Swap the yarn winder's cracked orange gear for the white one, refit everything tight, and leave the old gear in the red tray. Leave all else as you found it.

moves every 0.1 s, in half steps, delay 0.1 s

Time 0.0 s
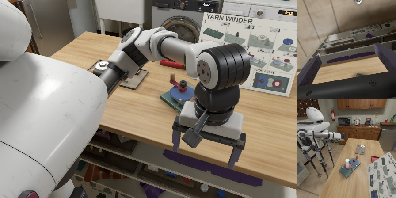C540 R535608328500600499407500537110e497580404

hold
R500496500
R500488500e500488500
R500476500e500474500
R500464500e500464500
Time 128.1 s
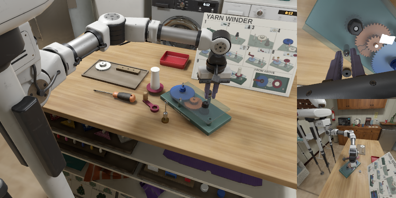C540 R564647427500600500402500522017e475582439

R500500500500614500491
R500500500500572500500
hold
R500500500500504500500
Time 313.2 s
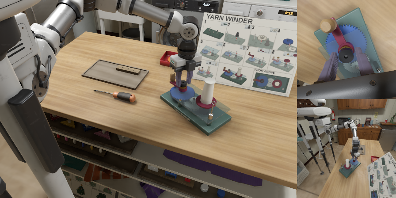C540 R540640439500600500591500541032e454554444

hold
hold
hold
R502500499500548500500
R502500499500594500500
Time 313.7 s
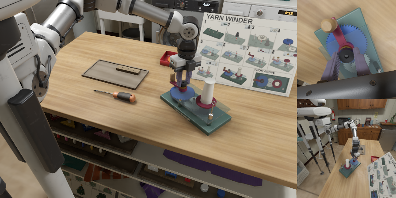C540 R539640439500600500598500520029e454554444

R502500499499614498500
R500500500499616498500
R500500500500616500500
R500500500500614500500
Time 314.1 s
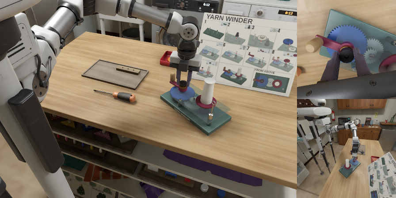C540 R539640439500600500586500448029e452559446

R500500500498614501500
R500500500498614501500
R500500500498614501500
R500500500500614500500
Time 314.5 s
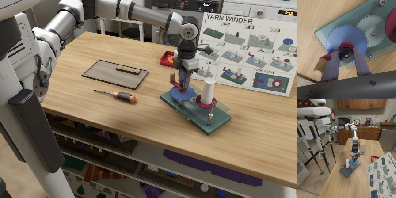C540 R539640439500600500519500402029e452562447

R500500500500614500500
R500500500498614501500
R501500502498614501500
R501500502500614500500
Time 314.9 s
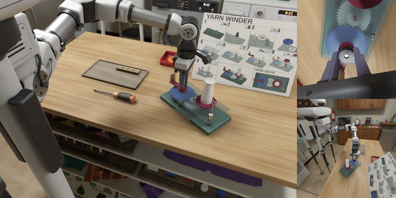C540 R539640439501600500431500427029e451566447

R501500502500614500500
R501500502499614502500
R501500502501614502500
R501500502500614500500
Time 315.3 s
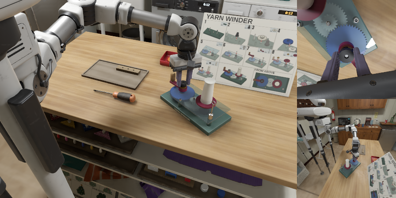C540 R539640439501600500400501492029e450568448

R501500502500614500500
R501500502501614502500
R502500501501614502500
R502500501500614500500
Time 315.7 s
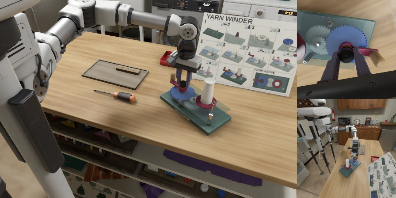C540 R539640439500600499435501576029e450570448

R502500501500614500500
R502500501502608499500
R502500501500570500500
R500500500500528500500
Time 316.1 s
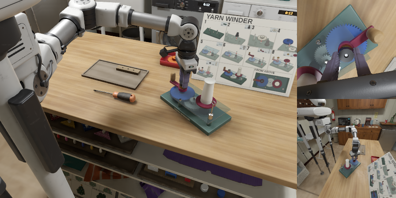C540 R540640439500600500488500599029e450572448

hold
hold
R498500501500502500510
hold
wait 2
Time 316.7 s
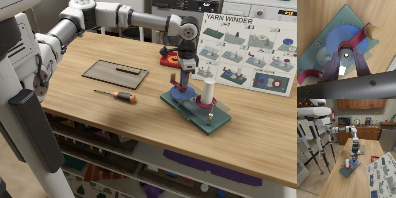C540 R540640439501600500491500600030e450572448

hold
hold
hold
hold
R500484500
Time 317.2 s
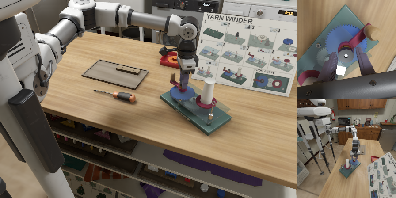C540 R539640439500600500491500600039e450572448

R500468500500496500512
R496456499501472498500
R487454499502446493500
R465460499504422491500
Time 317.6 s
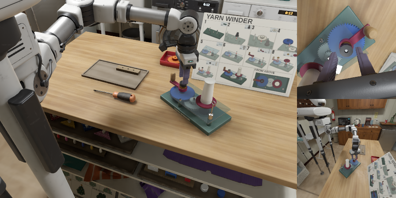C540 R538631439504600502465500594041e447567448

R442472501506406490500
R428486501508400492500
R421496500508398492500
R419500499509398494500
